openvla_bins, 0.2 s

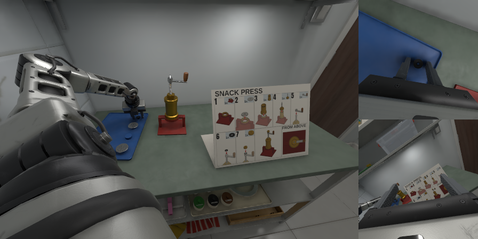R 361 -20 52, 5 -53 85, 95 29 12, 110. L -243 -17 757, -7 54 84, 98 -12 16, 40. Base. Head 50 36. Camera 1232, 0 -81 -59

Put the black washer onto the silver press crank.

128 128 128 128 128 128 255 128 128 128 128 128 128 38 128 128 128 128 128
